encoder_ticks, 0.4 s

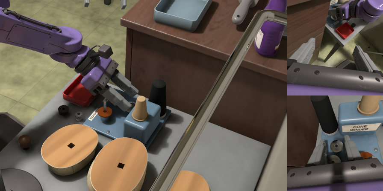R joints 111 -12 51 84 33 53 97, 578 157 46, 76 27 -59, 34 -94 0, 45. L joints 128 139 66 143 86 81 -51, 351 322 158, 58 -59 -56, -64 -76 15, 94. Torso joints 606. Camera 1088 -497 838, -42 59 -68, 78 62 6
3306,1910,2623,3005,2426,2656,3146,45,3502,3625,2798,3680,3021,2964,1473,94,606

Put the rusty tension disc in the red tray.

3410,2012,2660,3164,2440,2653,3123,45,3502,3624,2798,3681,3020,2964,1475,94,606
